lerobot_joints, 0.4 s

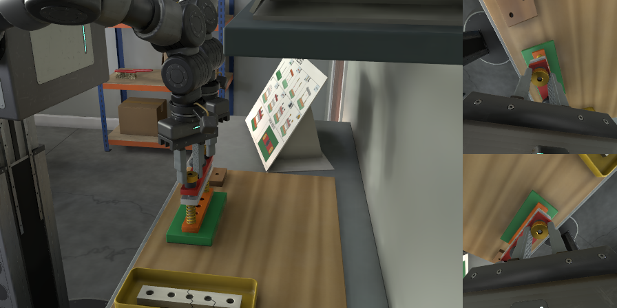R joints 111 18 -118 105 -64 14 24, 508 -148 159, -1 0 -100, -48 -88 0, 29. L joints 111 -4 -116 95 -60 19 79, 483 -11 157, -1 0 -100, 94 -35 0, 29. Torso joints 790. Base. Camera 873 -951 588, -30 87 -40, 94 33 1
{"right_j1.pos": 111.1, "right_j2.pos": 17.9, "right_j3.pos": -118.2, "right_j4.pos": 105.2, "right_j5.pos": -64.3, "right_j6.pos": 14.2, "right_j7.pos": 23.8, "right_grip.pos": 26, "left_j1.pos": 111.2, "left_j2.pos": -4.4, "left_j3.pos": -116.3, "left_j4.pos": 94.7, "left_j5.pos": -60.3, "left_j6.pos": 19.1, "left_j7.pos": 78.6, "left_grip.pos": 27, "t1.pos": 789.6, "forward.pos": 0.0, "left.pos": 0.0, "turn_left.pos": 0.0}

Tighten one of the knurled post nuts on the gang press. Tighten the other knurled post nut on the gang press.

{"right_j1.pos": 107.5, "right_j2.pos": 19.6, "right_j3.pos": -112.2, "right_j4.pos": 104.8, "right_j5.pos": -70.2, "right_j6.pos": 11.9, "right_j7.pos": 78.6, "right_grip.pos": 22, "left_j1.pos": 116.0, "left_j2.pos": -6.8, "left_j3.pos": -123.7, "left_j4.pos": 96.2, "left_j5.pos": -50.7, "left_j6.pos": 22.1, "left_j7.pos": 26.3, "left_grip.pos": 22, "t1.pos": 789.9, "forward.pos": 0.2, "left.pos": 0.0, "turn_left.pos": 0.0}
